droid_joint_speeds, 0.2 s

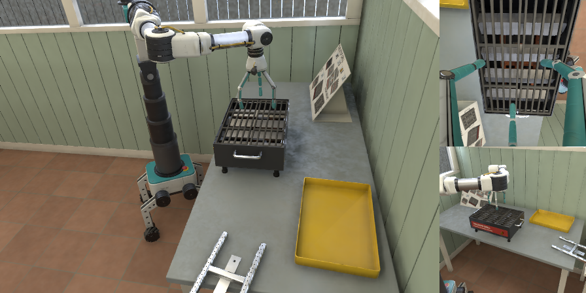R joints 59 92 -63 95 -91 84 61, 403 -545 250, 3 -2 -100, -53 85 -3, 137, tips 0 -74 200, 65 38 200, -66 38 200. Torso joints 456. Base. Camera -56 -1719 908, 19 80 -57, 96 -28 -9

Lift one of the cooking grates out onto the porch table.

[-0.05, -0.09, 0.03, -0.14, -0.09, -0.10, -1.18, 0.30, 0.000, 0.014, 0.000, -0.015, -0.009, 0.000, 0.017, -0.009, 0.000, 0.000, 0.000, 0.000, 0.00]
